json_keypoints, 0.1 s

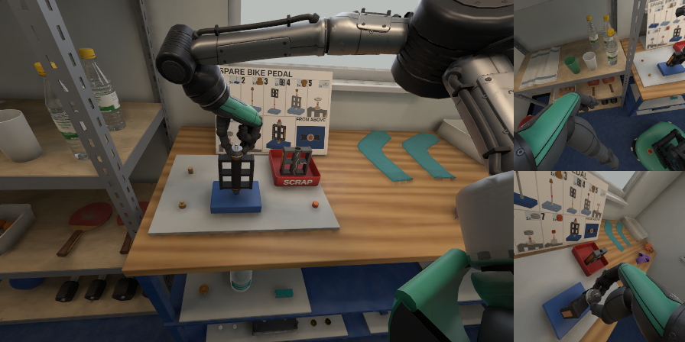R 514 -209 1025, 0 1 -100, 8 -100 -1, 19, tips 14 28 124, 24 64 125, 6 61 125, -10 43 56, -22 42 51. L 401 346 1208, -31 -28 -91, -95 13 29, 96, tips 15 12 123, 21 -106 124, 4 -106 125, -13 -107 122, -28 -104 102. Base. Head -28 32. Camera 142 -42 1289, 67 -40 -63, -47 -88 7
{"right": {"points": [514.4, -209.8, 1145.4, 512.6, -189.3, 1025.6, 515.9, -228.3, 1025.3], "thumb": [14.0, 28.4, 124.1], "index": [24.0, 64.2, 125.3], "middle": [6.0, 61.1, 124.7], "ring": [-10.0, 43.4, 55.6], "little": [-21.8, 41.8, 50.8]}, "left": {"points": [438.2, 380.1, 1317.2, 345.5, 353.4, 1225.2, 455.6, 338.6, 1191.7], "thumb": [15.0, 12.0, 123.1], "index": [21.1, -105.7, 124.2], "middle": [4.0, -106.2, 125.3], "ring": [-12.5, -106.9, 121.5], "little": [-28.1, -104.4, 102.2]}, "base": [0.0, 0.0, 0.000], "head": [-0.490, 0.551]}

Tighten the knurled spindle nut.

{"right": {"points": [515.7, -207.6, 1145.1, 518.5, -196.1, 1025.0, 509.2, -218.8, 1025.2], "thumb": [16.3, 39.8, 121.6], "index": [22.8, 57.7, 123.6], "middle": [6.4, 57.4, 123.1], "ring": [-10.1, 43.7, 55.3], "little": [-21.2, 40.9, 51.6]}, "left": {"points": [438.5, 380.1, 1317.2, 345.8, 353.3, 1225.3, 455.9, 338.4, 1191.8]}, "base": [0.2, 0.0, 0.000]}
